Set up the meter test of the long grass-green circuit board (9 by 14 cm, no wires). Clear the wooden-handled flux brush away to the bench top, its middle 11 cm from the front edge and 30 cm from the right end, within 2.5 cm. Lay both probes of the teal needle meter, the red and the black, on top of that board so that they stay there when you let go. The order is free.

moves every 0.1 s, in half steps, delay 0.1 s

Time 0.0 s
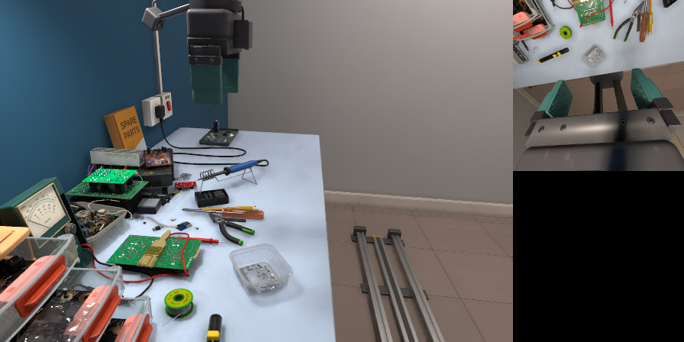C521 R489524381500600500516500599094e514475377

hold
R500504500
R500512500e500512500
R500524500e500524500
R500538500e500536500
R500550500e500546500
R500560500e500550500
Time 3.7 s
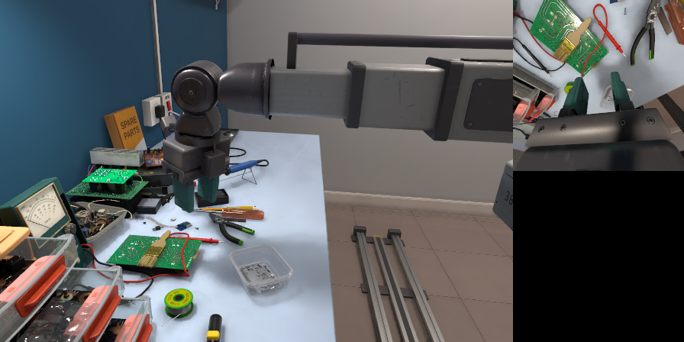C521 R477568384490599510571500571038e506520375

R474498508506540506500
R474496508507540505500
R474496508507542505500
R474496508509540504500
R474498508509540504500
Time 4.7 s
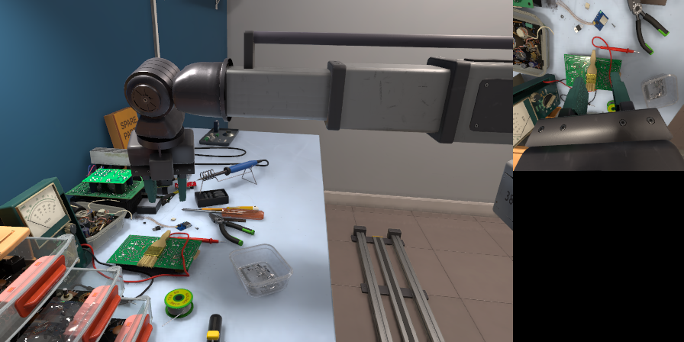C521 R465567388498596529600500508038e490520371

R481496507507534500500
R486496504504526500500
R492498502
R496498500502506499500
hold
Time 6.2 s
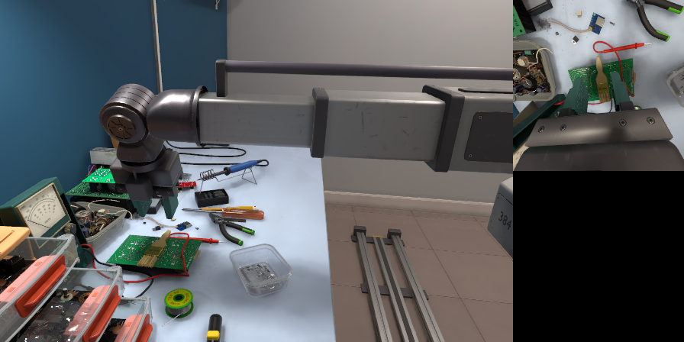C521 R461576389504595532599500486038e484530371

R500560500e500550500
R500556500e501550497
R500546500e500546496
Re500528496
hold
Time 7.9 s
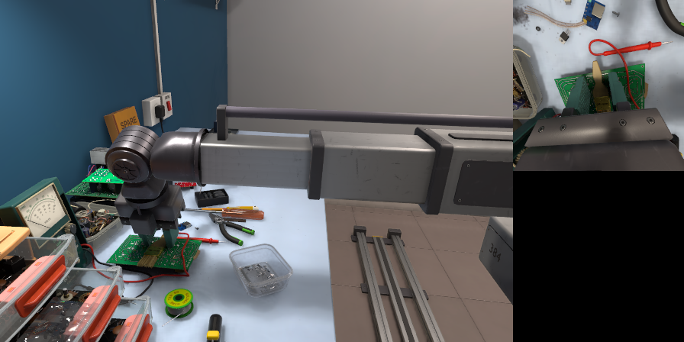C521 R461590389505594533599500486030e484544371

R500500500500500500496
R500500500500500500496
R500500500500500500496
R500500500500500500496
hold
R500500500500500500496
R500500500500500500505
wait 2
R500498500
R500486500e500486500
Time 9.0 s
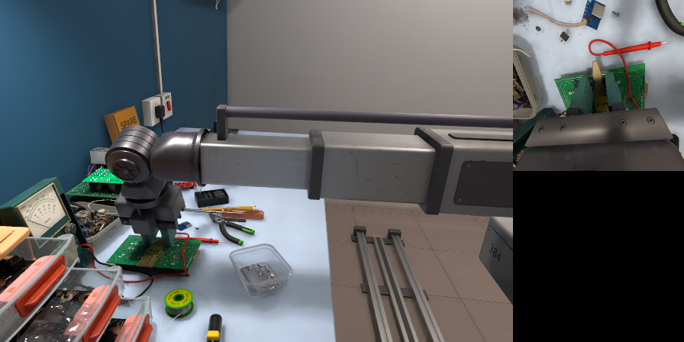C521 R461590389505594533599500486024e484544371

R500470500e500470500
R500452500e501458497
R500442500e500452496
R500438500e500450496
R500440500e501450497
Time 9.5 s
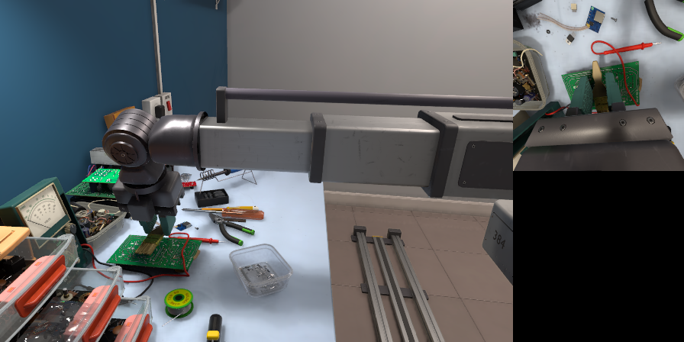C521 R461581389505594534599500486024e484534370

R500448500e501450502
R500466500e500464504
hold
hold
R502502503
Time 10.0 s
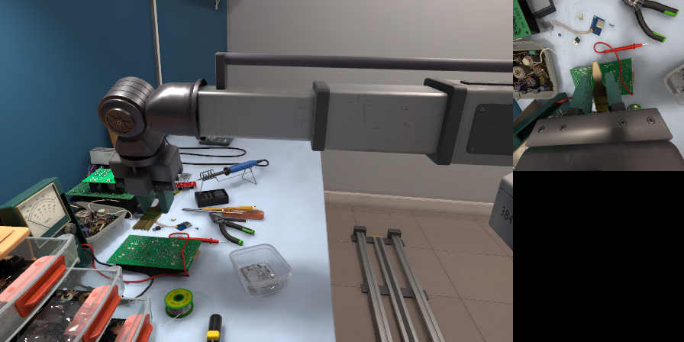C521 R461573389505594533599500486024e484527371

R516500519500498500500
R532500539500494500500
R551500563500490500500
R565500580500488500500
R572500588500488500500
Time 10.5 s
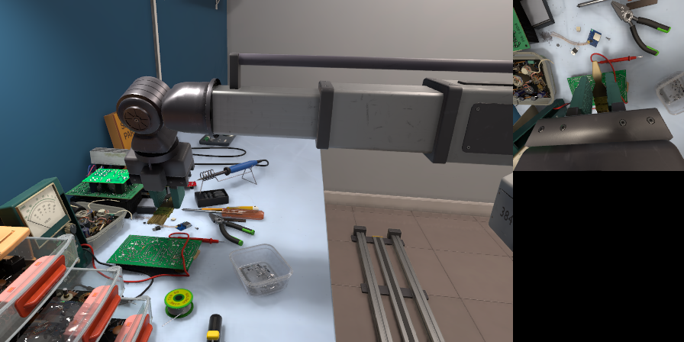C521 R468573398503594533600500491024e494527380

R572500588502488499500
R571500591502488499500
R571498591502488499500
R569498592500488500500
R568498593500488500500
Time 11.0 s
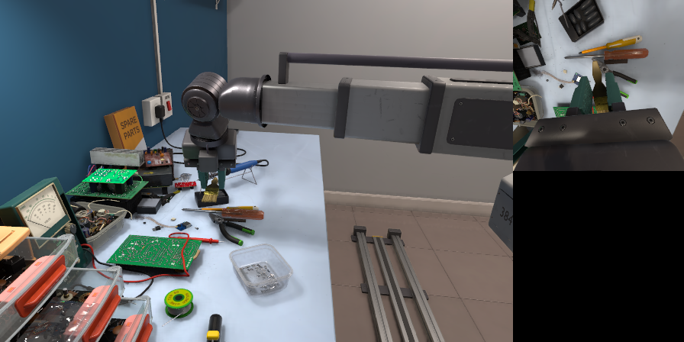C521 R486573420500594533600500501024e511527398

R565500596500488500500
R563500597502488499500
R559500598502488499500
R555500600502488499500
R550500603501488502500
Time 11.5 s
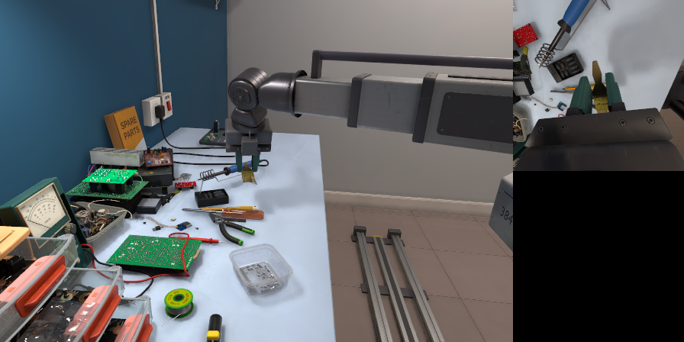C521 R502573444496594533599500512024e526527417

R547500605501488502500
R543500607502488499500
R540500609502488499500
R535500609502488499500
R532500611500488500500
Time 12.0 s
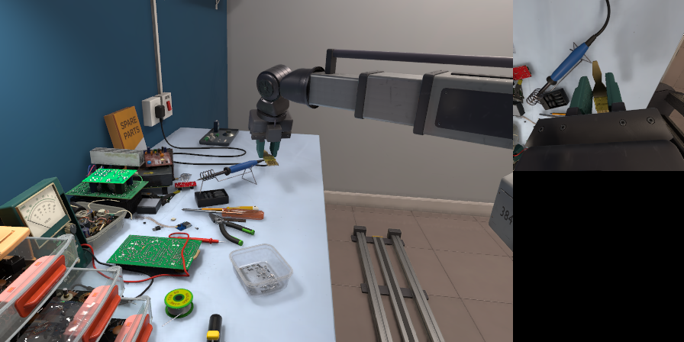C521 R513573469492594532597500522024e536527439

R529500613500488500500
R527500614502488499500
R527500614502488499500
R527500614502486499500
R526500612501488502500
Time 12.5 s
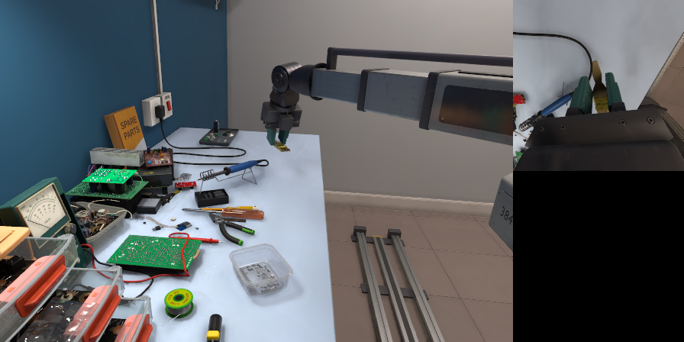C521 R519573494490594532595500532024e540527459

R525500610501488502500
R526500612500488500500
R528500611502488499500
R524500593502490499500
R518500571502492499500
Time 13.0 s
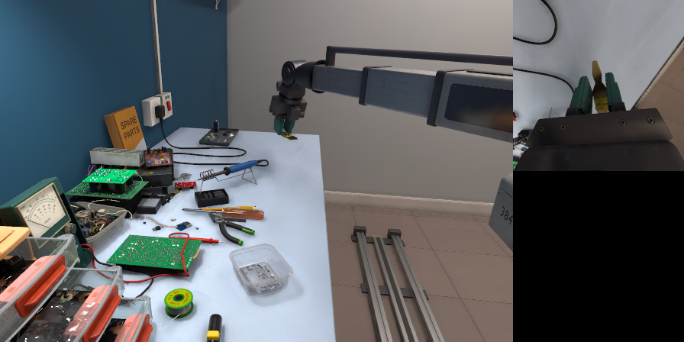C521 R526573524486594530591500543024e546527490

R509500539500496500500
hold
hold
hold
R500500500
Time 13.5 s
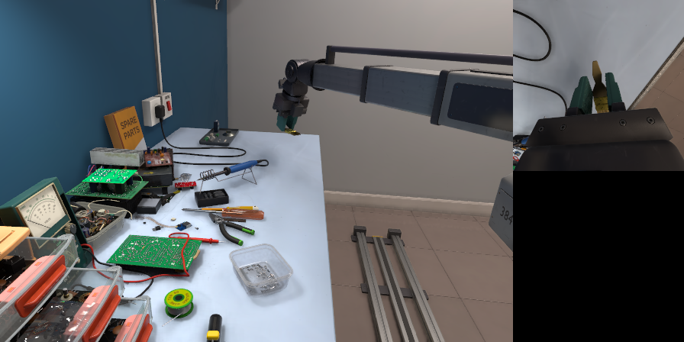C521 R528573531485594530589500545024e547527495

hold
R500510500e502510499
R500524500e502524499
R500542500e500540500
R500556500e499548503
R500564500e498550504
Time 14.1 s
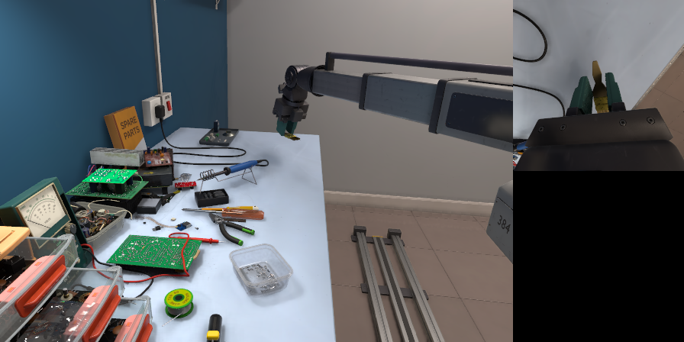C521 R528579531485594529589500545024e547533495

R500562500e499550503
R500560500e500550500
R500560500e500548500
R500552500e501548497
R500538500e504540495
